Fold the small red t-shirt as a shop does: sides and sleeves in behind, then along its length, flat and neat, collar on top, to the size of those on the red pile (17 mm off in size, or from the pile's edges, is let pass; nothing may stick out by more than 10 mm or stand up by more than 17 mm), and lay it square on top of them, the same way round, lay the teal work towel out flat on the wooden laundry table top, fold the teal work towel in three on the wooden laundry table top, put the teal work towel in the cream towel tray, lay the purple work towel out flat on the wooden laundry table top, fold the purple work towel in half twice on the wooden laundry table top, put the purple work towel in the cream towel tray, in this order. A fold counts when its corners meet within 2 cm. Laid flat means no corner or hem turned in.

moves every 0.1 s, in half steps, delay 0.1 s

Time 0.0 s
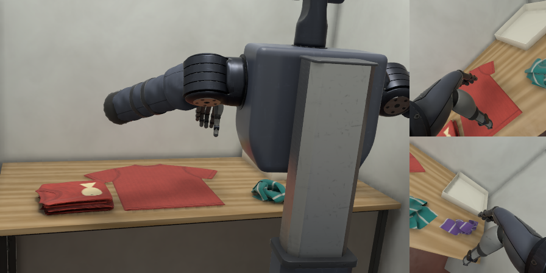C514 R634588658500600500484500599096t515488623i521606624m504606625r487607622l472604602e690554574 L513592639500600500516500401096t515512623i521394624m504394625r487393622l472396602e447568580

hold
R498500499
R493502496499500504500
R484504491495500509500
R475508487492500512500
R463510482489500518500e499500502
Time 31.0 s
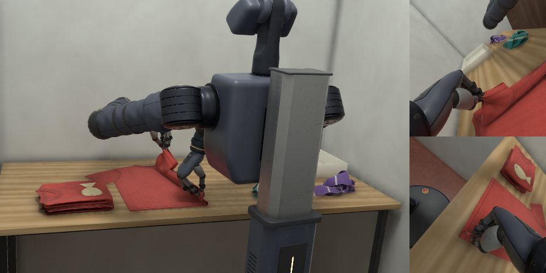C514 R504644629535593511412537471000t516531624i521546624m504546625r488547622l472549609e574603674 L474626699529595509409530470000t513456623i522450625m504450627r488453622l473451609e431587613

R517496507498500508500 L559488520497500512500
R515496504498500506500 L557490520497500510500
R514496504498500506500 L551492518498500508500i495527485
R509498505 L538496512498500506500t508460474e517486521
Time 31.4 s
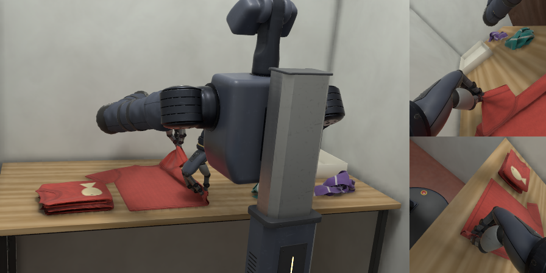C514 R507643630530595510410532471000t516531624i521546624m504546625r488547622l472549609e580603675 L486624703522597507407523469000t513456623i522450626m504450627r488453622l473451609e436584619

R505500504499500502500 L521498508
R500500500 L504500501
R497500497501500498500 L486500496501500498500
R491502495502500494500 L470502490502500494500
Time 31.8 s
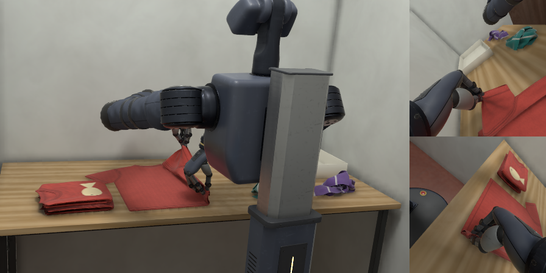C514 R508643630530595510410532471000t516531624i521546624m504546625r488547622l472549609e581603675 L488624704521598507407522470000t513456623i522450626m504450627r488453622l473451609e437583620

R487502494502500492500 L459506485503500490500
R483504493503500490500 L451512481504500486500
R483504493503500490500 L449514482506500487500
R485504494503500490500 L449520482506500487500
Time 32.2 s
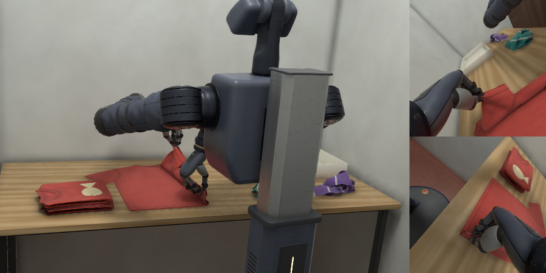C514 R505644629535593511412537471000t516531624i521546624m504546625r488547622l472549609e576603675 L480626701528596509409529470000t513456623i522450626m504450627r488453622l473451609e433586616

R487506494505500489500 L451522483504500486500
R487508494505500489500 L453526483504500486500e489516478
R485508494503500490500 L455532484504500486500
R486508496503500490500 L457538484504500486500
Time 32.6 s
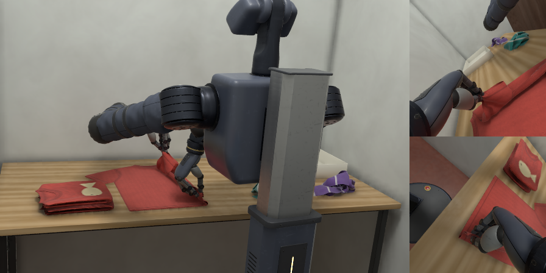C514 R502645628544589514415546472000t516531624i521546624m504546625r488547622l472549609e567602672 L468632697538591513413540471000t513456623i522450626m504450627r488453622l473451609e430592609

R488510497505500491500 L462540486504500486500
R490510497505500491500 L466544489504500486500
R493508496503500490500 L470546490504500486500
R495508496503500490500 L474546491504500486500
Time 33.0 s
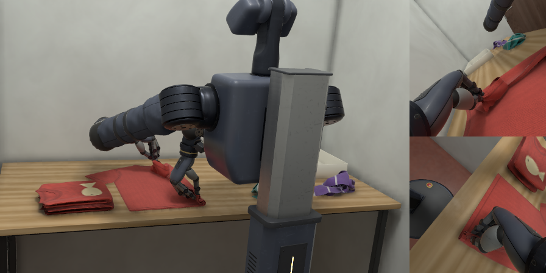C514 R500647627550585516419553474000t516531624i521546624m504546625r488547622l472549609e561602670 L461641694548586516418550473000t513456623i522450626m504450627r488453622l473451609e433597609

R495508496502500492500 L479542492506500487500
R497506497502500494500 L487532494503500490500
R498504499501500496500 L495520496502500494500
R500502500
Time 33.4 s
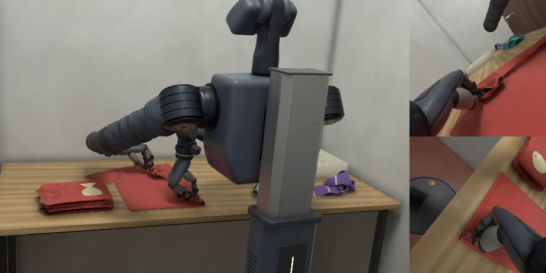C514 R499648627554582517422557474000t516531624i521546624m504546625r488547622l472549609e558602669 L458647693554582518422557474000t513455623i522450626m504450627r488453622l473451609e438599612

hold
hold
hold
R498498499i499496498m500499499 L498500499t508462476i496525486m501515491r500499500l499499500
Rt500504499i500505501m500507500r499508501l498507501 L496500499t505478488i497512494m500504495r499491501l498492501
